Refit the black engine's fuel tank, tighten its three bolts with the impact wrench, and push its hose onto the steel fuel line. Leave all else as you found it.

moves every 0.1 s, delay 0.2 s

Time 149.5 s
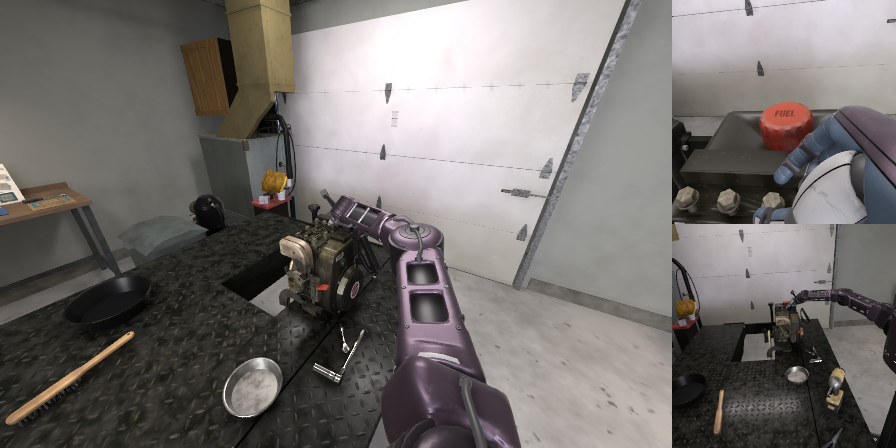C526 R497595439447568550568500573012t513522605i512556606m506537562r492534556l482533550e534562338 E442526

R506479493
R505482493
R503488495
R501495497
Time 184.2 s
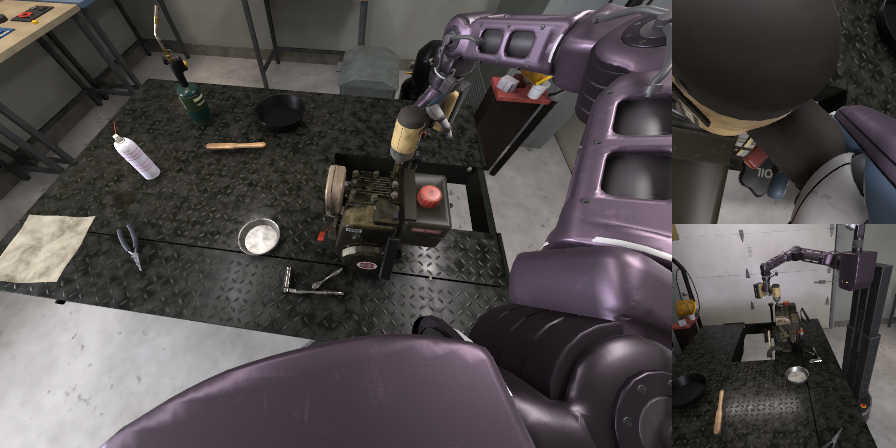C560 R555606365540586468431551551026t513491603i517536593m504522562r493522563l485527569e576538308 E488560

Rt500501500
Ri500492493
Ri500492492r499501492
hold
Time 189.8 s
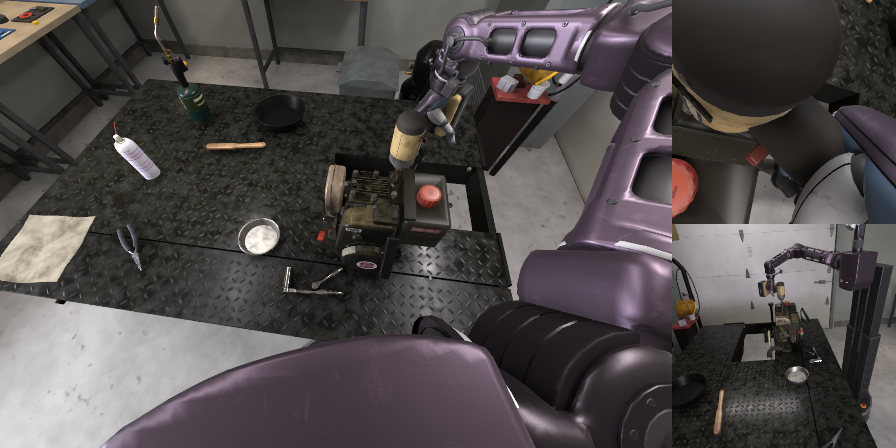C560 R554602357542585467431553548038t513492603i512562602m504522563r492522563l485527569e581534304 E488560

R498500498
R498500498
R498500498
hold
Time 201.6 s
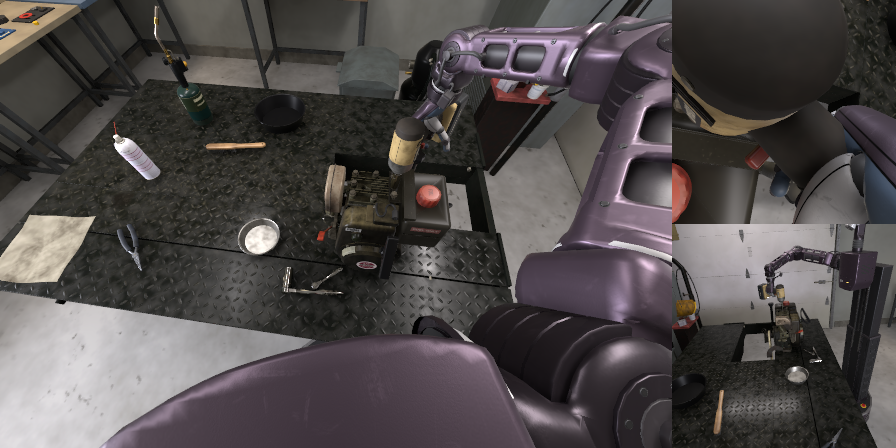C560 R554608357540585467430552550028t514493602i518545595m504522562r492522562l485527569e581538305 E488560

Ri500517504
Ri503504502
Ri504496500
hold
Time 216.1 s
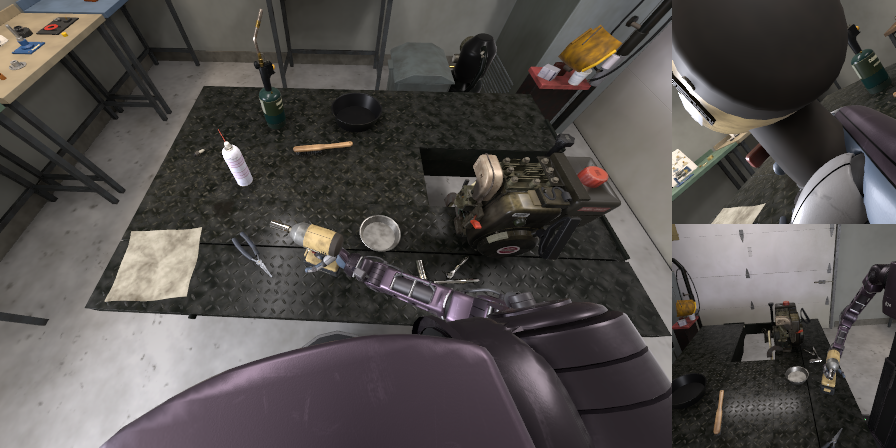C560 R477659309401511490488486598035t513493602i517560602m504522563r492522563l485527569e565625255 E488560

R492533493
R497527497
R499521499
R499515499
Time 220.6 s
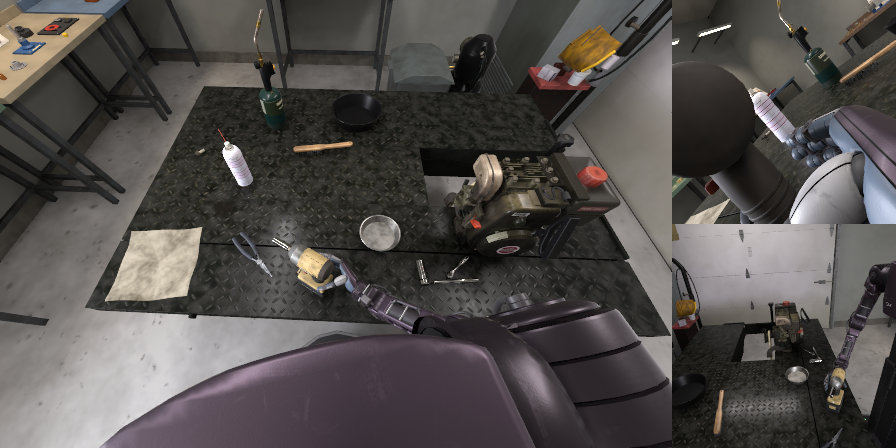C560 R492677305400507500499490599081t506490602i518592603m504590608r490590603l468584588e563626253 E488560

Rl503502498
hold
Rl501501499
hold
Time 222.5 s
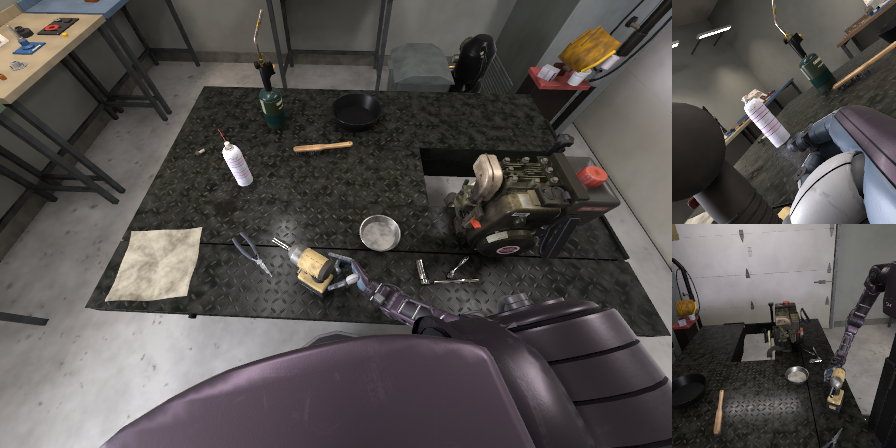C560 R496676306400507500499490599061t512490603i514588604m504538571r492535570l481536575e565625254 E488560

Rr500500495l501500495
Rm500500499r500500498l501500498
R500499500t500514502i499491501r500500499l500501498
R500496500t500517502i499488501
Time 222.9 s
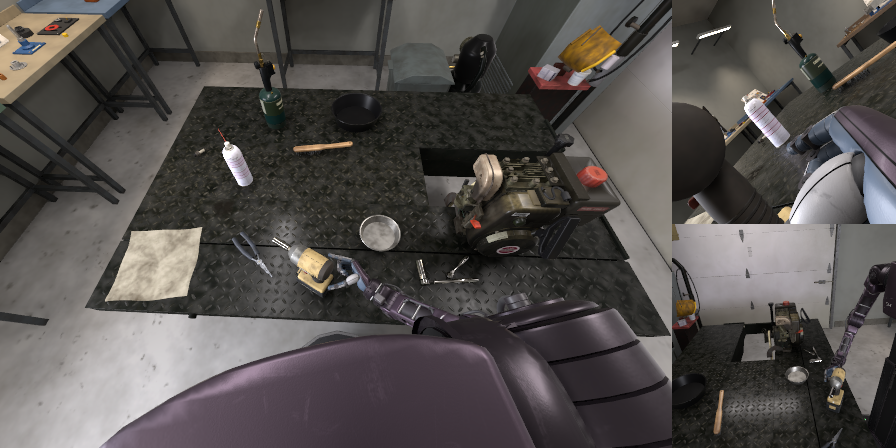C560 R496676306400507500499490599060t512490603i513587605m505537562r492534556l483532551e565625254 E488560

R499493500t500515501i500490500
R499494500t500511500
Rt500511500i500494499
Rt500512500i500490500
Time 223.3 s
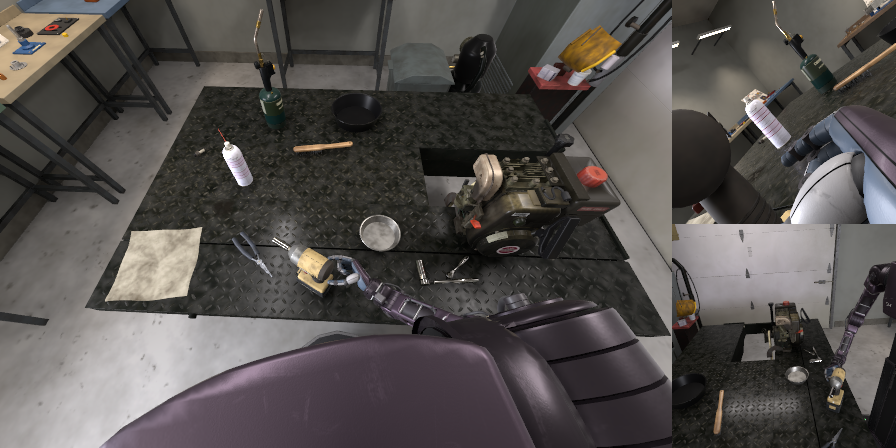C560 R496675306400507500499490599035t512507605i513574606m505537562r492534556l482533551e567624253 E488560

Rt500510500i500489500
Rt500507500i500488500
Rt501511498i501487498m500500499r500500499l500500499
R498499503t500502500i500495500m500500501
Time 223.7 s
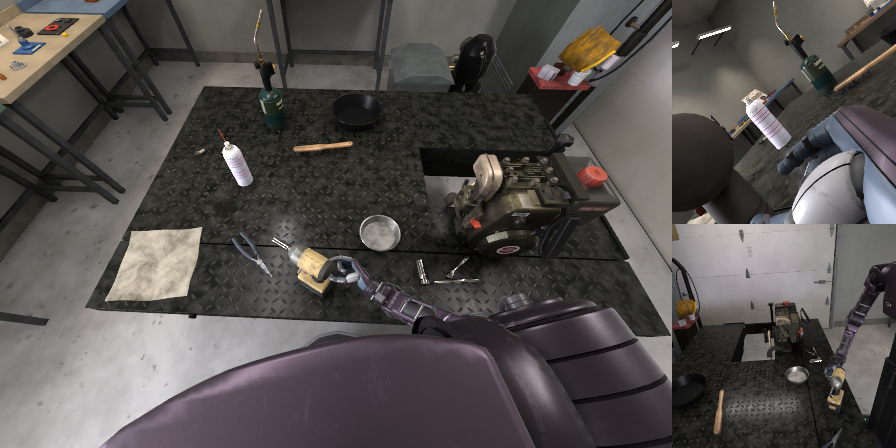C560 R496674306400507500499490599017t512520605i513561606m505537562r492534556l482533551e567624253 E488560

R496497511t501517495i502483495m500500499r500500499l500500499
R492494522499501499500t500497500i500502500m500500501r500500501
R489490533498502498500t500495501r500500501e498497520
R485486544497503497500i499509502l500500501e498495528
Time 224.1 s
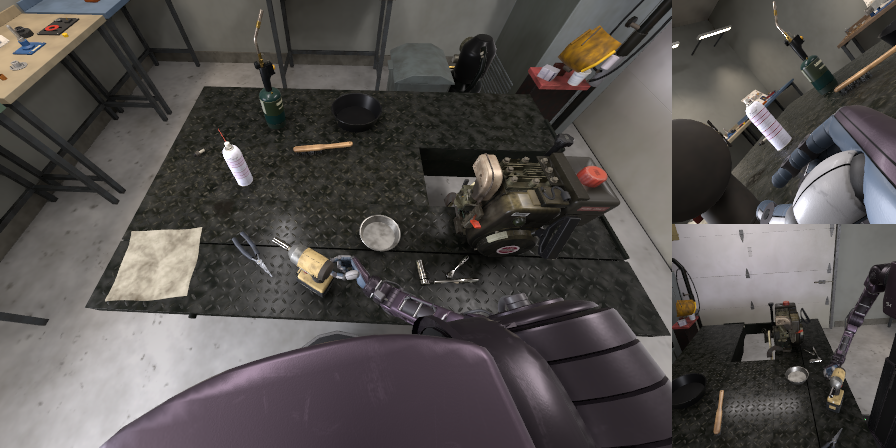C560 R496674309400507500499490599000t513531603i514548603m505537562r492534555l482533550e566624254 E488560

R482481553496503496500e497492536
R479476559495502496500e497489541
R478470562494502495500e497484546
R476465563493501494500e497479549
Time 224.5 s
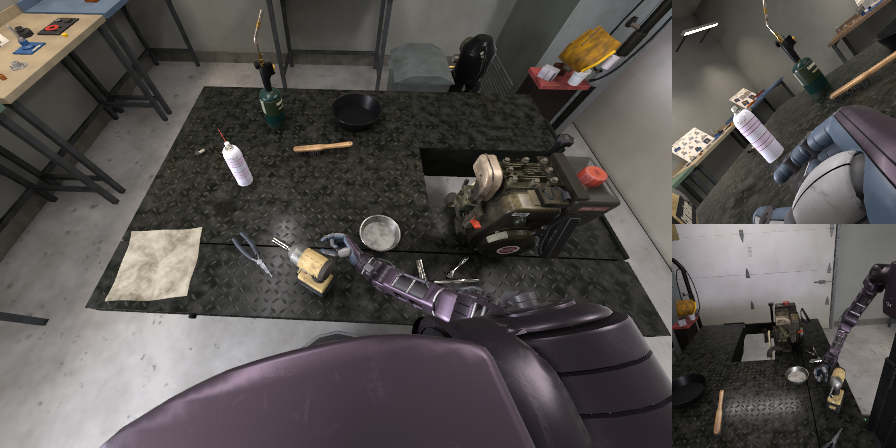C560 R489667329401511503503495600012t513522605i513556605m505537563r492534556l482533550e565622268 E488560

R475459560491500492500e497472551
R475455555489498490500e497466552
R477453547488496489500e498461550
R479451539487495488500e498456548
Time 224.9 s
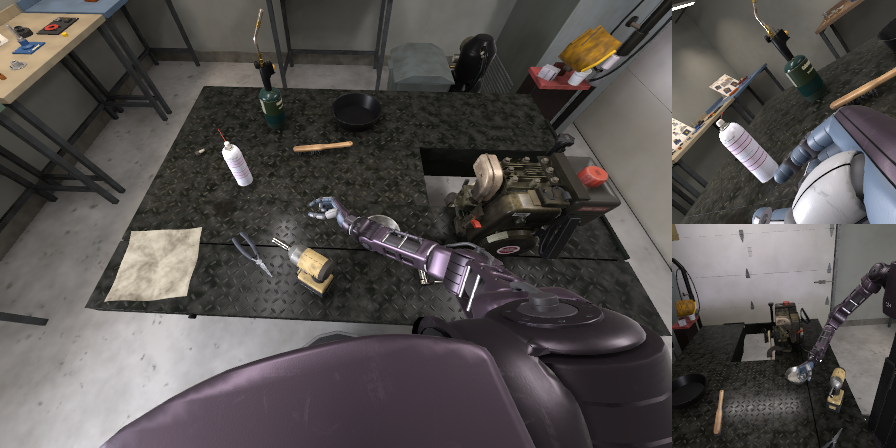C560 R480652352402521501503506600012t513522605i513556605m505537563r492534556l482533550e563612287 E488560

R483450530486494486500e500451544
R487449520485493484500e501447540
R493451509485492483500e502445534
R499452501486492483500e504445527
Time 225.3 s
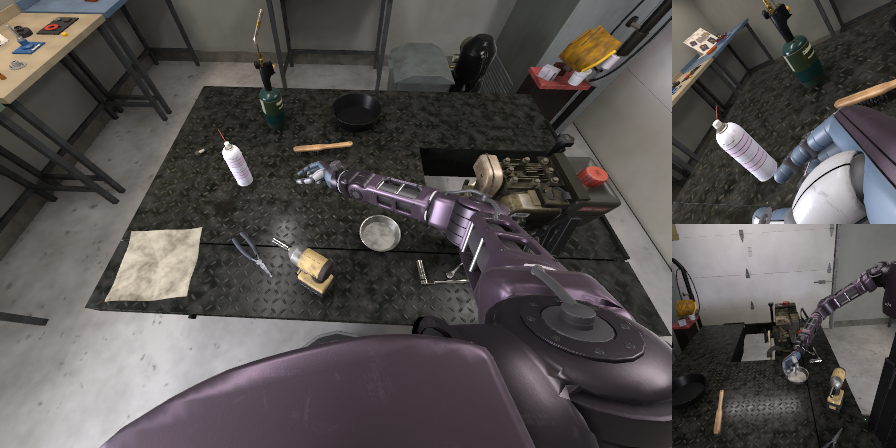C560 R473634364408537488498524597012t513522605i513556605m505537563r492534556l482533550e563594304 E488560

R504453494486492483500e504444522
R509457488487492483500e505447516
R512460484487493483500e504450512
R514464482488493484500e505455507
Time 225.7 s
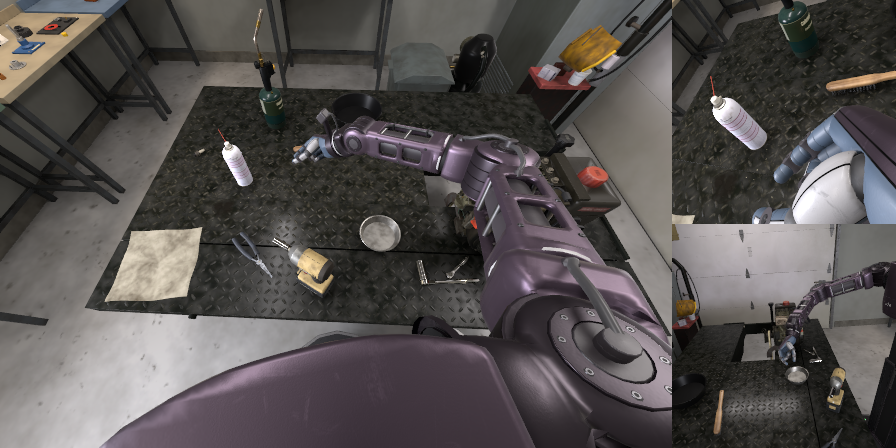C560 R475617363420553472496543590012t513522605i513556605m505537563r492534556l482533550e564573313 E488560

R514468482490494486500e504461504
R514472483491495489500e505468501
R512478485493496491500e504475500
R509484488494497493500e503482500
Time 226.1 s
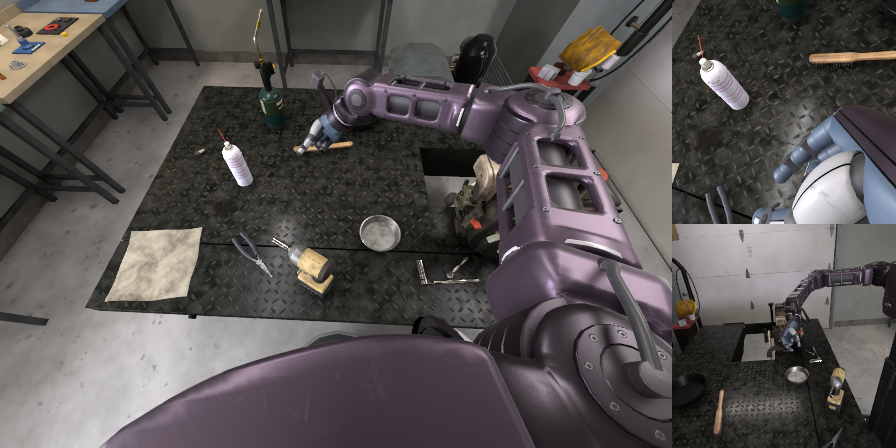C560 R481605356433561458499555583012t513522605i513556605m505537563r492534556l482533550e566558315 E488560

R505490492e501489500
R502495495498499498500
hold
hold
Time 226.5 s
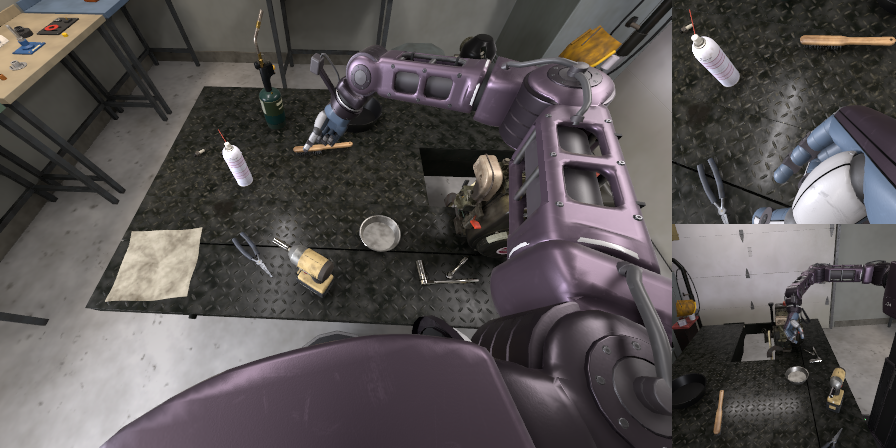C560 R484601353438563453500560580012t513522605i513556605m505537563r492534556l482533550e567553315 E488560

R498499499
hold
B500499500
B500497500
B499493499
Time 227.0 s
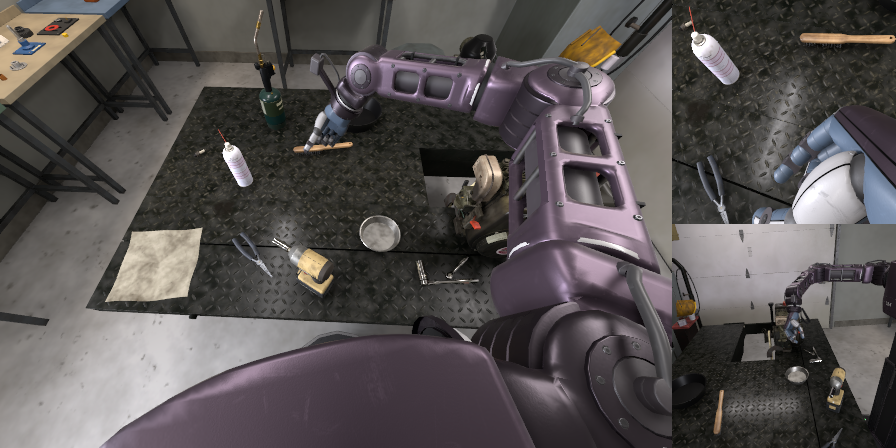C560 R484601352439563452500560580012t513522605i513556605m505537563r492534556l482533550e567553315 E488560

B499488498
B498483498
B498478497
B498474497
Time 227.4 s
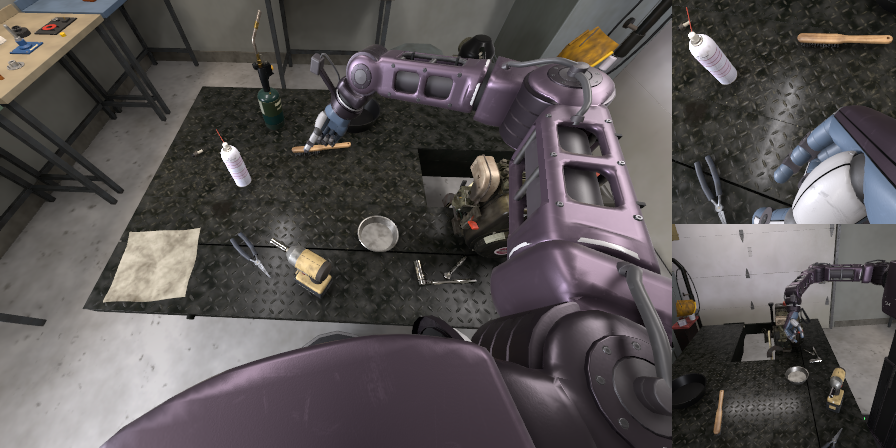C560 R485601353439563452500560580012t513522605i513556605m505537563r492534556l482533550e569553315 E488560

B497471496
B497467496
B496463495
B496459495
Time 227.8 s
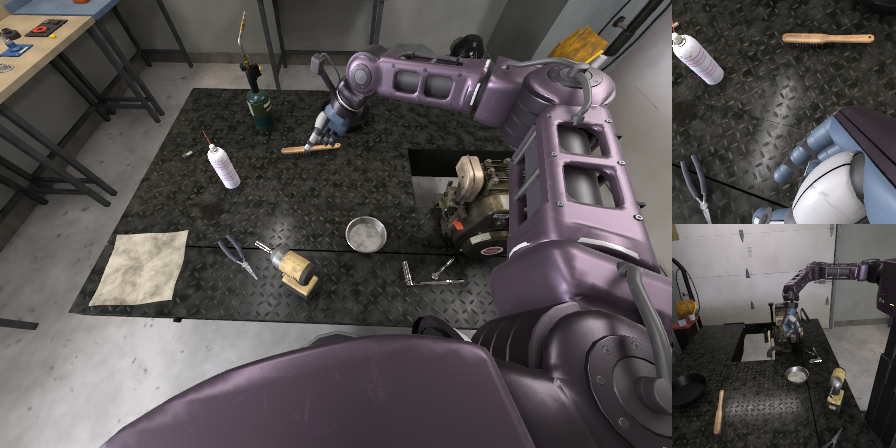C560 R484601352439563452500560580012t513522605i513556605m505537563r492534556l482533550e567553315 E488560

B496455495
B496452494
B495449493
B495447493
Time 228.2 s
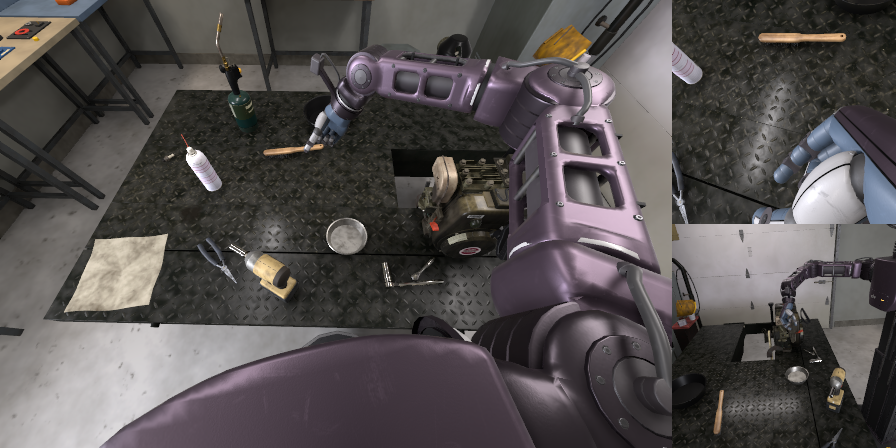C560 R485601352439563452500560580012t513522605i513556605m505537563r492534556l482533550e567553315 E488560

B495445493
B494442493
B494439493
B494438493
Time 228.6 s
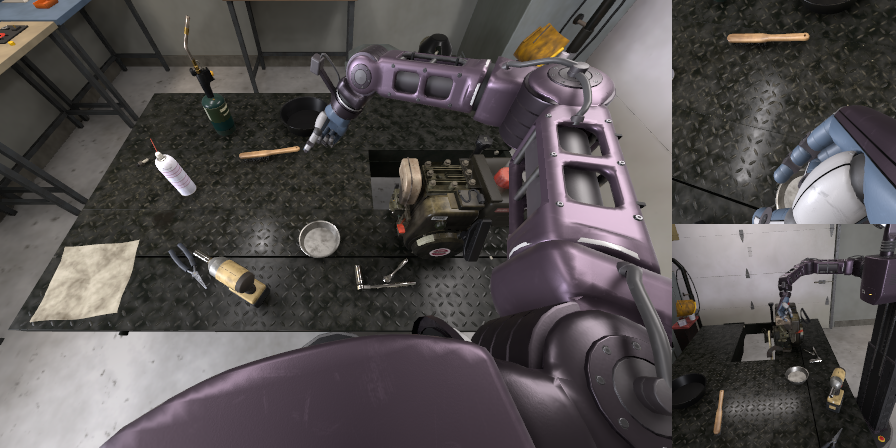C560 R484601352439563452500560580012t513522605i513556605m505537563r492534556l482533550e571553315 E488560

B494437492
B493436492
B493435492
B494434491
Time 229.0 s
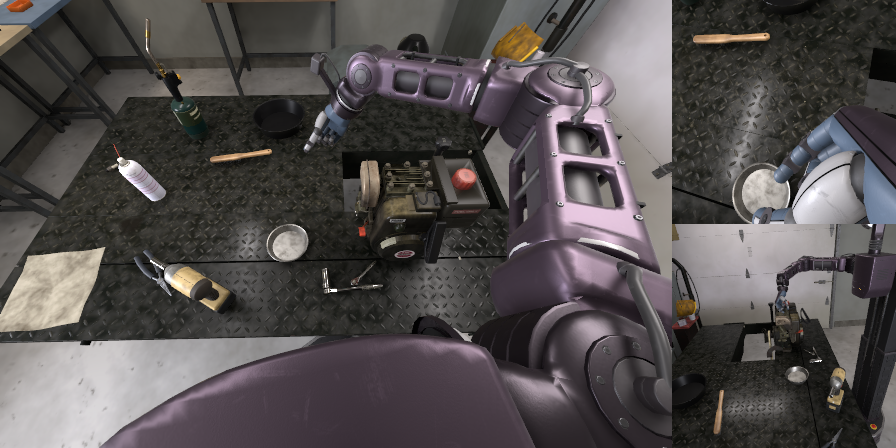C560 R484601352439563452500560580012t513522605i513556605m505537563r492534556l482533550e567553315 E488560

B494435491
B494436492
B493436493
B494436492
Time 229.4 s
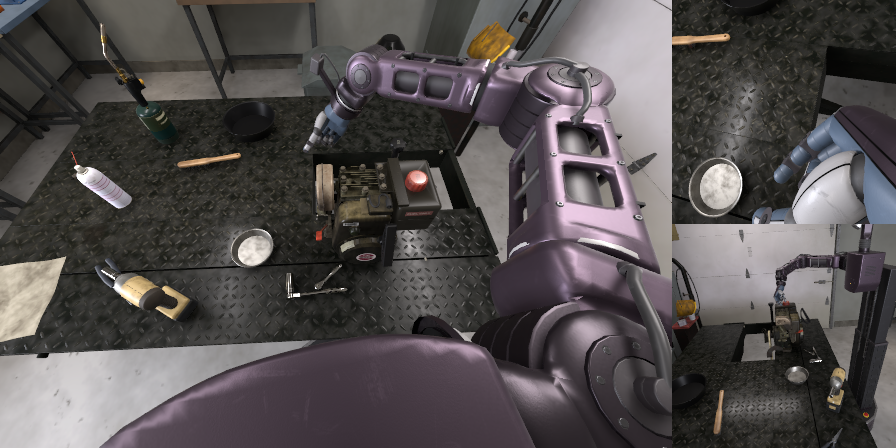C560 R484601352439563452500560580012t513522605i513556605m505537563r492534556l482533550e567553315 E488560

B494437492
B494439492
B494440493
B494443493
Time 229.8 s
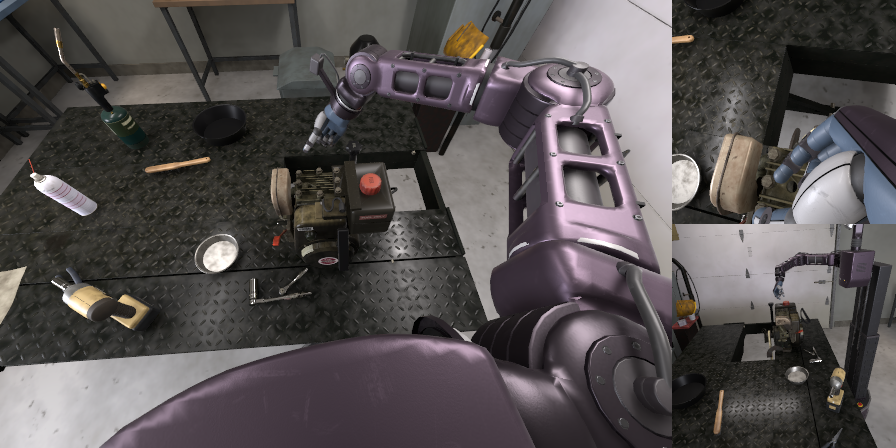C560 R484601352439563452500560580012t513522605i513556605m505537563r492534556l482533550e566553315 E488560

B495444493
B495447493
B495450494
B495454494
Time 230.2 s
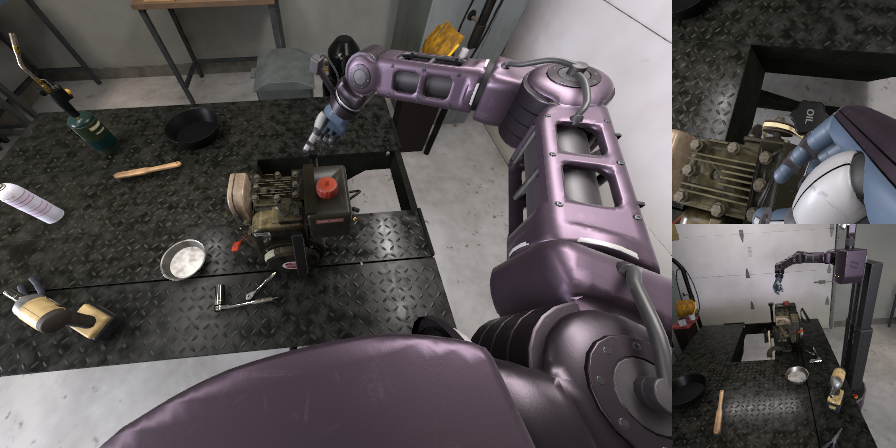C560 R484601352439563452500560580012t513522605i513556605m505537563r492534556l482533550e566553315 E488560

B496457494
B496460495
B497463496
B497467496
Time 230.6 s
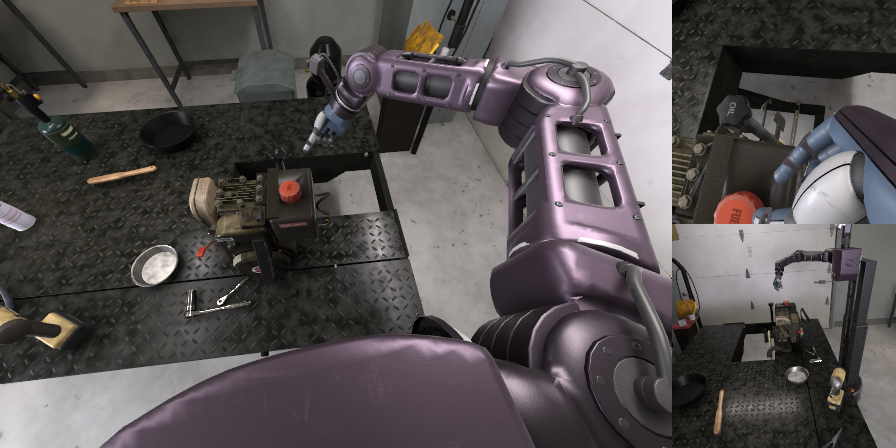C560 R484601352439563452500560580012t513522605i513556605m505537563r492534556l482533550e566553315 E488560

B497472496
B498476497
B498480498
B499484498
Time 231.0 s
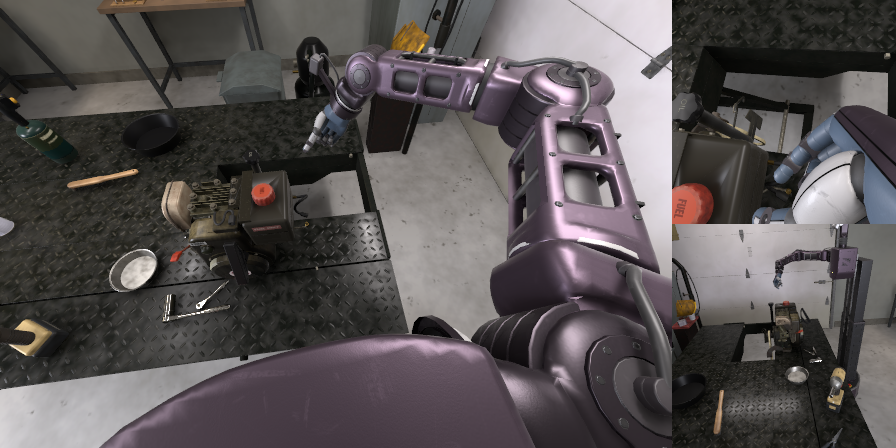C560 R484601352438563452500560580012t513522605i513556605m505537563r492534556l482533550e566553315 E488560

B499489498
B500494499
hold
hold
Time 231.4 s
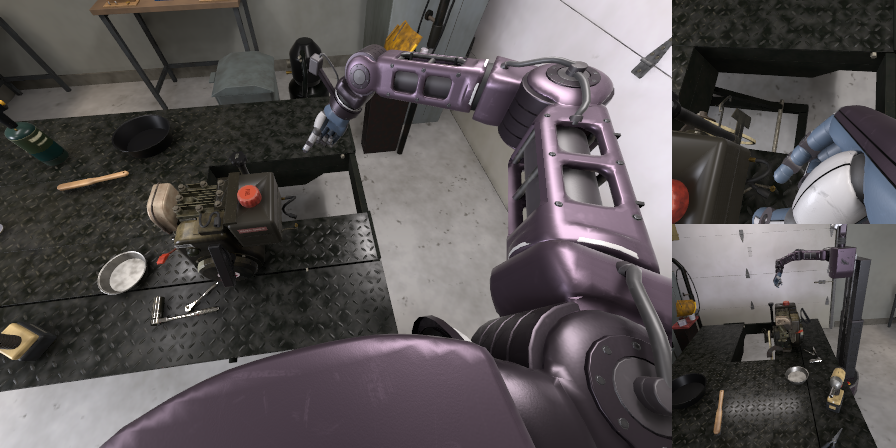C560 R484601352439563452500560580012t513522605i513556605m505537563r492534556l482533550e566553315 E488560

hold
hold
hold
R500500499
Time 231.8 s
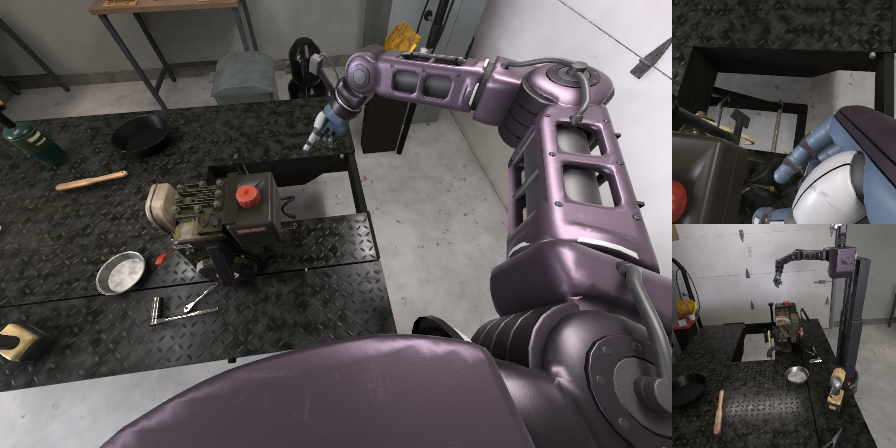C560 R484601352439563452500560580012t513522605i513556605m505537563r492534556l482533550e567553315 E488560

R499503499e500504500
R498508498e500509500
R498514498e501515500
R499519498e501519500
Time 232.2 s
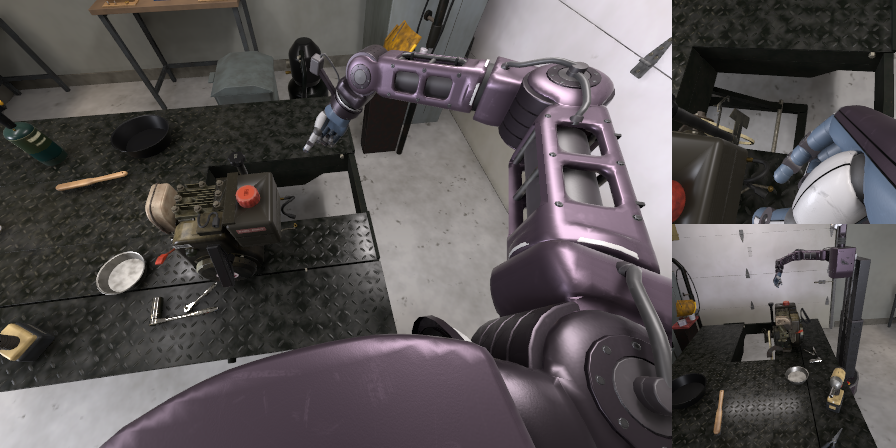C560 R484601353439563452500560580012t513522605i513556605m505537563r492534556l482533550e566553315 E488560

R500524499e500523500
R500526499e500524500
R499523499e500522500
R498519498e500520500
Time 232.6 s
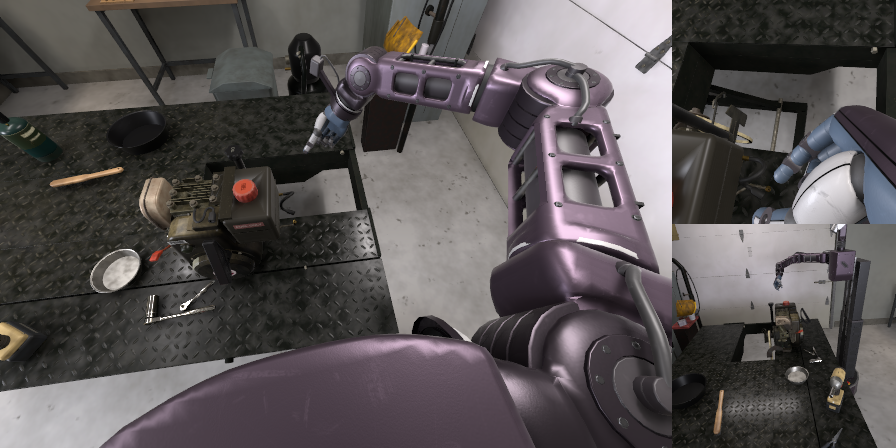C560 R484602352439563452500560580012t513522605i513556605m505537563r492534556l482533550e567553315 E488560

R498517498e500519500
R499517498e501518500
R500521499e501521500
R500523499e501524500
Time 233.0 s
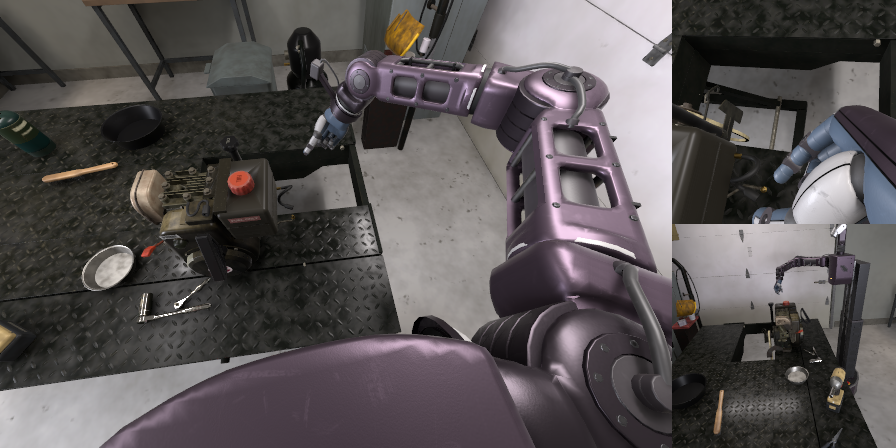C560 R484603352439563452500560580012t513522605i513556605m505537563r492534556l482533550e566554315 E488560

R499525499e500526500
R499524499e500525500
R499523498e501522500
R499523498e501523500
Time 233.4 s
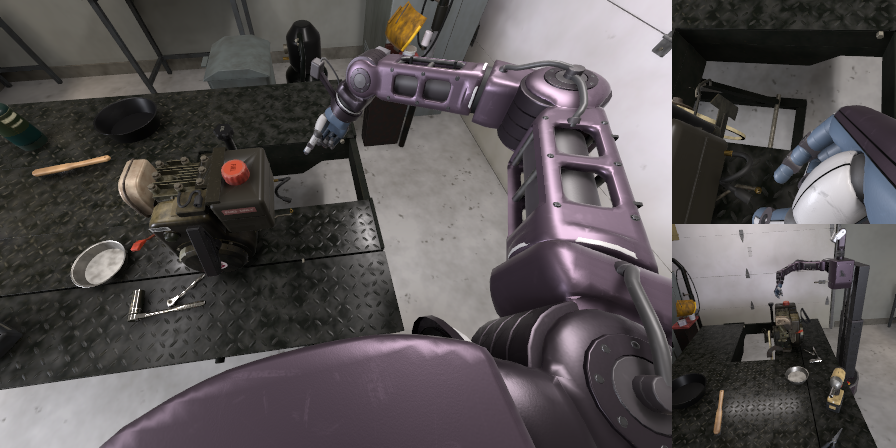C560 R484603352439563452500560580012t513522605i513556605m505537563r492534556l482533550e567554315 E488560

R499523498e501524500
R499524499e500526500
R499525499e500526500
R499524499e500525500
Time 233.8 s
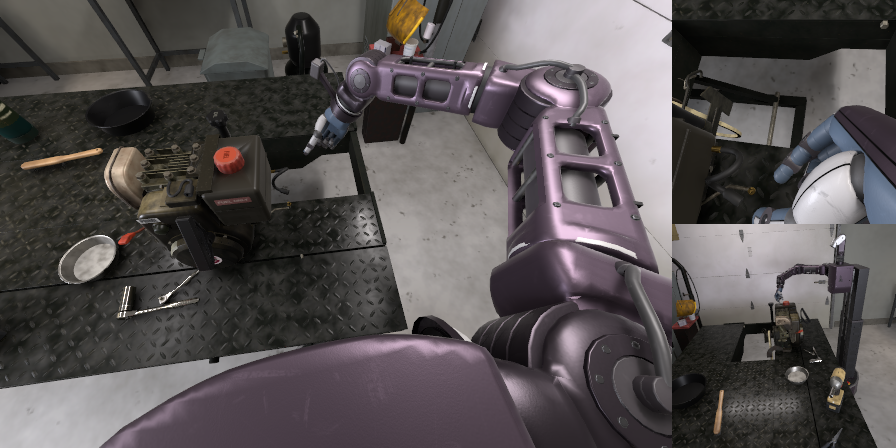C560 R484603352439563452500560580012t513522605i513556605m505537563r492534556l482533550e567553315 E488560

R499522499e501523500
R499522499e501523500
R499524498e501525500
R499523498e501525500
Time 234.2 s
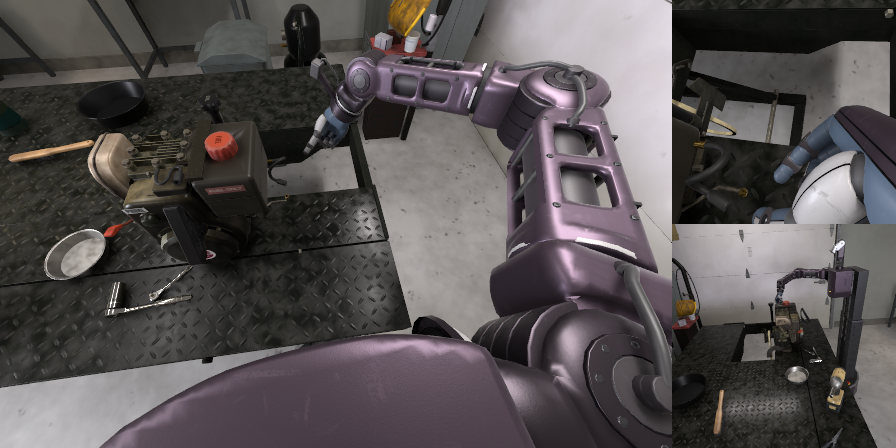C560 R484603352439563452500560580012t513522605i513556605m505537563r492534556l482533550e566554315 E488560

R499519499e501523500
R499513499e501517500
R499507499
hold
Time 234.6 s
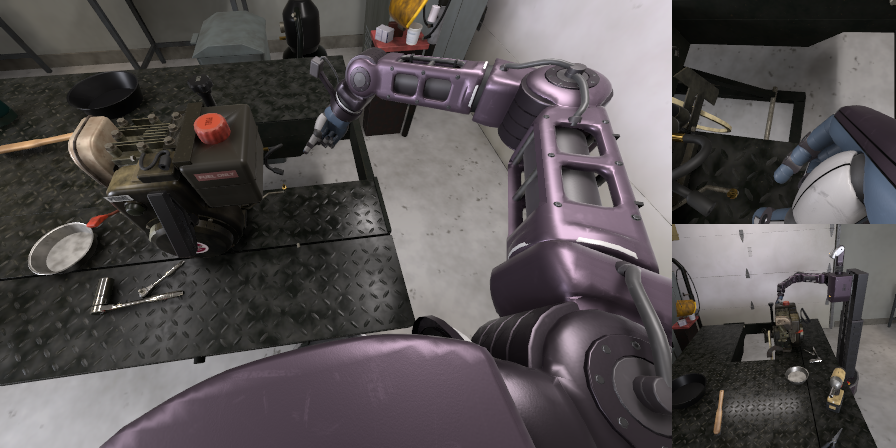C560 R484601352439563452500560580012t513522605i513556605m505537563r492534556l482533550e567554315 E488560

hold
hold
hold
R493501497
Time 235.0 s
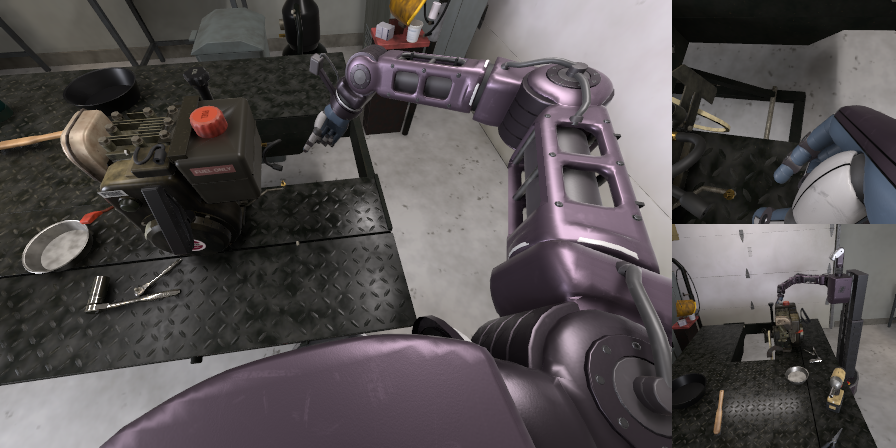C560 R484601352439563452500560580012t513522605i513556605m505537563r492534556l482533550e567553315 E488560

R488501496
R489500496
hold
hold
hold
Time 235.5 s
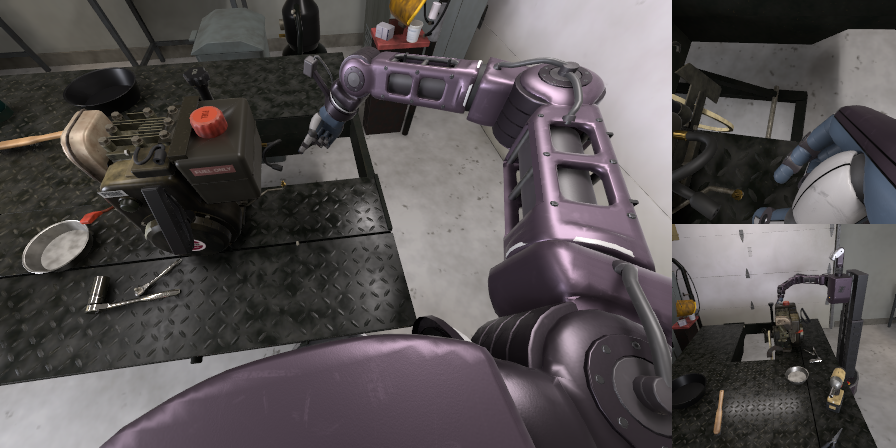C560 R481602352439563452500560580012t513522605i513556605m505537563r492534556l482533550e565553316 E488560

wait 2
R499500498
hold
R499500498
hold
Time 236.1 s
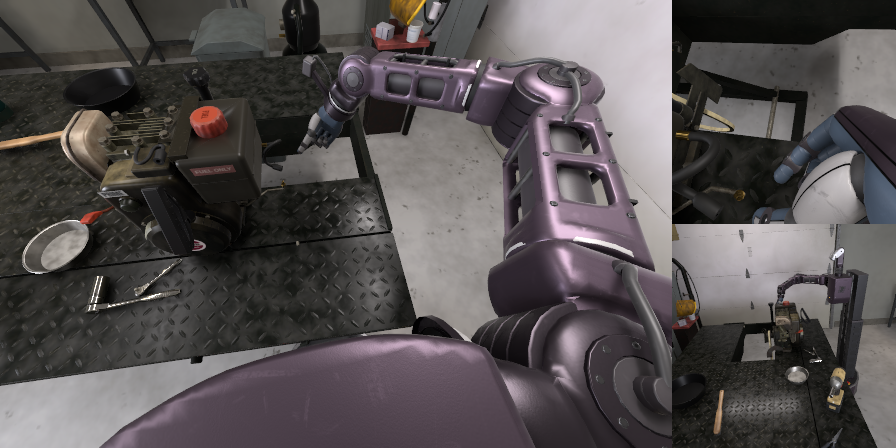C560 R481602351439563452500560580012t513522605i513556605m505537563r492534556l482533550e565553316 E488560

hold
R492500497499501498500
R485501495497502496500
R476503493495503494500
R472505492494504494500
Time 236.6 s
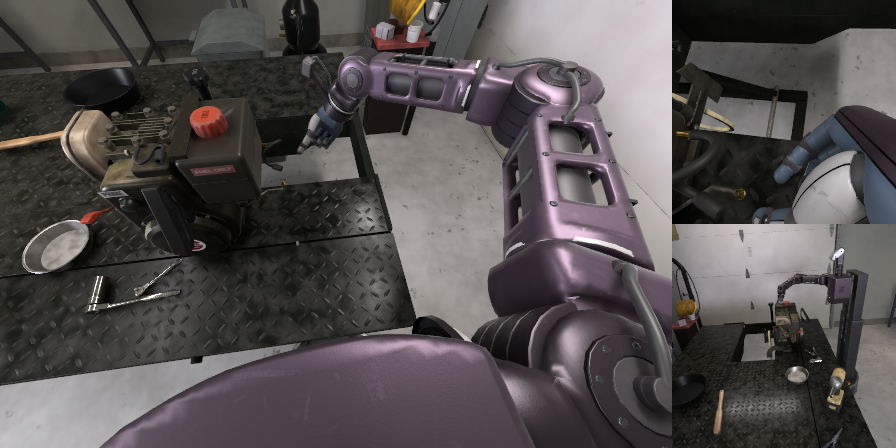C560 R479602351439563452501561579012t513522605i513556605m505537563r492534556l482533550e562553317 E488560

R471506492495503495500
R474508492497502497500
R479509492
R484508493
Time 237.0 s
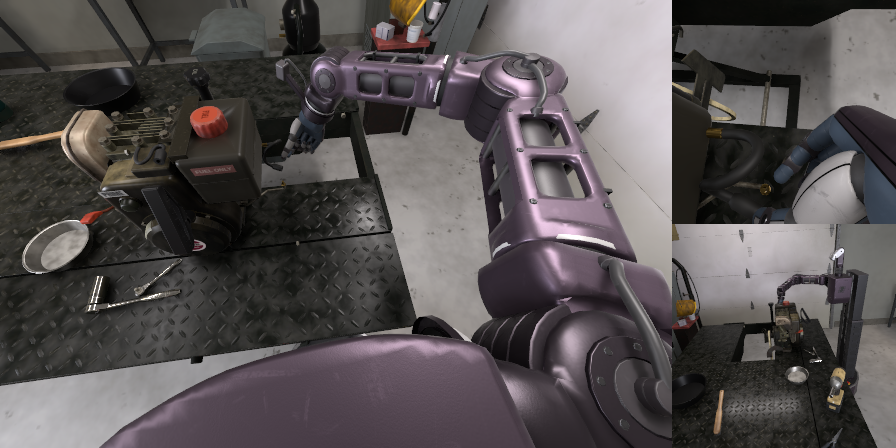C560 R471604349441564450509566575012t513522605i513556605m505537563r492534556l482533550e554552319 E488560

R487507494
R490505495
R493503496
hold
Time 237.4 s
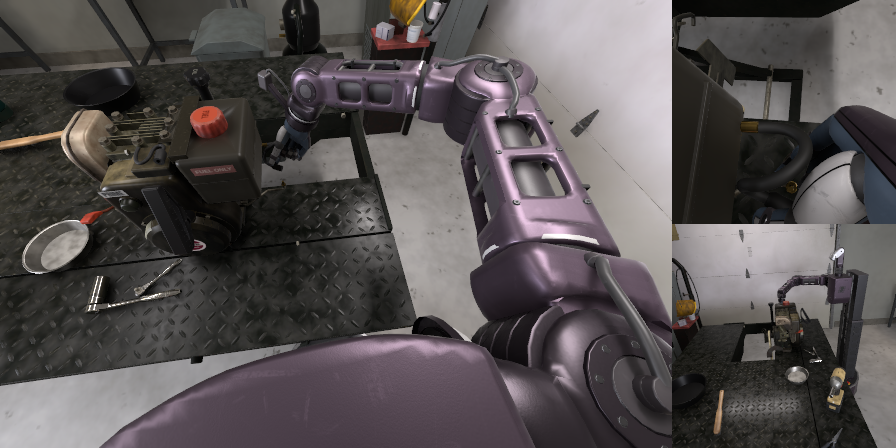C560 R464607347442564450510566574012t513522605i513556605m505537563r492534556l482533550e548554320 E488560

hold
hold
Rt500506500i500496500
hold
Rt500506500i500496500
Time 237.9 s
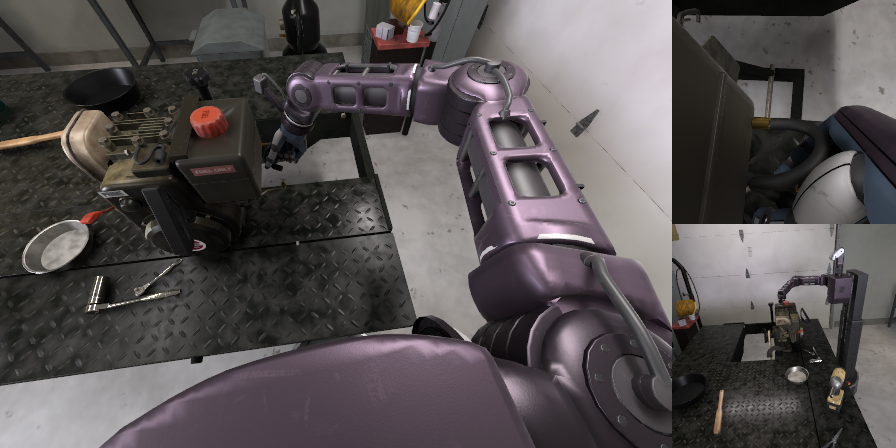C560 R463608346442564450510566574011t513523605i513556605m505537563r492534556l482533550e547554320 E488560

Rt500505500i500496500
Rt500505500i500496500
Rt500505500i501496500
Rt500505499i501496500
